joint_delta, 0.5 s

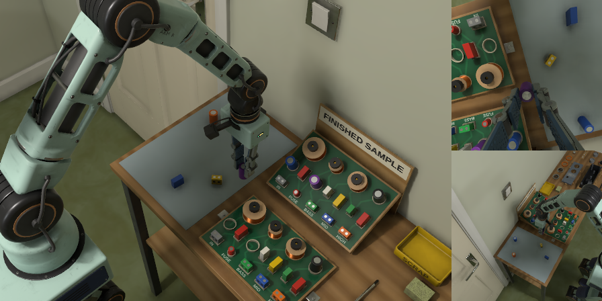R joints 4 37 -3 108 3 35 -8, 502 -47 107, 1 0 -100, 1 100 1, 23. Torso joints 391. Base. Camera -57 -614 1131, 42 48 -77, 74 -67 -1

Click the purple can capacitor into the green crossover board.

R656450502603494451349477 B500500500
